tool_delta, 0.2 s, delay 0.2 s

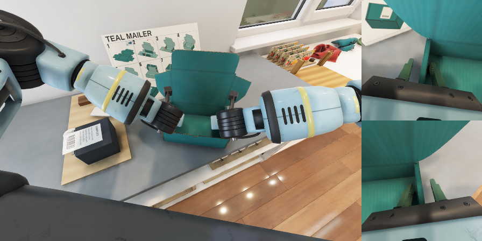R 188 423 336, 27 74 62, 96 -25 -11, 43. L -57 424 364, -9 74 67, 96 24 -13, 42. Base. Head 9 52. Camera 454, 0 78 62, 100 0 0

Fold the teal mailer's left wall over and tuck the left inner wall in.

R508504464511493510500 L511495456488493490500 B500500500
